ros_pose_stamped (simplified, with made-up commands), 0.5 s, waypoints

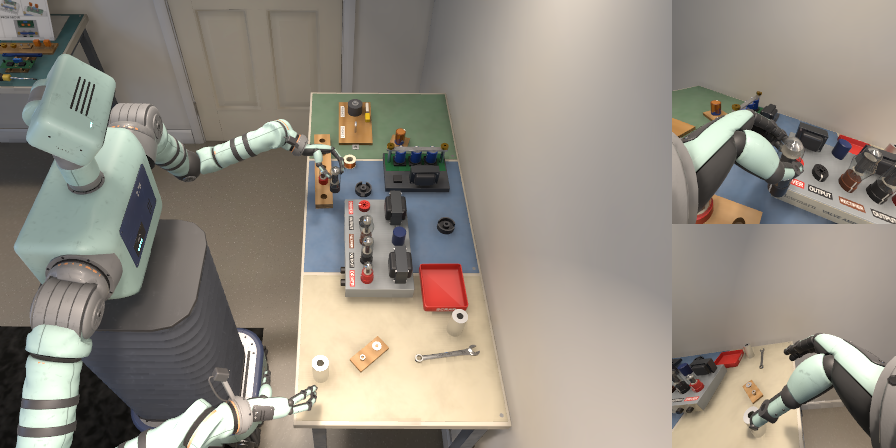R 409 -308 269, 28 77 -57, 94 -34 0, 81, tips 13 -10 103, 18 89 104, 3 90 105. L 496 347 174, 48 -72 -50, -83 -56 1, 26, tips 13 -19 104, 17 -57 105, 3 -58 105. Base. Camera 498 -658 1262, 0 60 -80, 100 0 0
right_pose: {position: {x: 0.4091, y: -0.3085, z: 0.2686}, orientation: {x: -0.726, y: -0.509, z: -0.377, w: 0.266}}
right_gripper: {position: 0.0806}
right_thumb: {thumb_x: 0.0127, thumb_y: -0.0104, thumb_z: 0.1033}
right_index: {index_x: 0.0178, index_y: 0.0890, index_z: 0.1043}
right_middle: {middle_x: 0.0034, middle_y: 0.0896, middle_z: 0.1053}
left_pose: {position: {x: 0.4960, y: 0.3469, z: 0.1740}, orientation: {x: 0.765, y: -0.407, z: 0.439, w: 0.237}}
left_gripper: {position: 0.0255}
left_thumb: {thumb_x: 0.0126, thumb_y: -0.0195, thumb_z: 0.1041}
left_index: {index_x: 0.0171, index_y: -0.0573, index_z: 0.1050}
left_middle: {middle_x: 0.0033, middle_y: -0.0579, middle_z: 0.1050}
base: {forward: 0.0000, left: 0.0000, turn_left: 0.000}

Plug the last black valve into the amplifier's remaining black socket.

right_pose: {position: {x: 0.4091, y: -0.3088, z: 0.2682}, orientation: {x: -0.726, y: -0.509, z: -0.377, w: 0.266}}
right_thumb: {thumb_x: 0.0126, thumb_y: -0.0103, thumb_z: 0.1033}
left_pose: {position: {x: 0.5585, y: 0.2820, z: 0.1863}, orientation: {x: 0.837, y: -0.220, z: 0.484, w: 0.131}}
left_gripper: {position: 0.0107}
left_thumb: {thumb_x: 0.0139, thumb_y: -0.0334, thumb_z: 0.1007}
left_index: {index_x: 0.0169, index_y: -0.0477, index_z: 0.1023}
left_middle: {middle_x: 0.0035, middle_y: -0.0524, middle_z: 0.1032}
base: {forward: 0.0000, left: 0.0001, turn_left: 0.000}
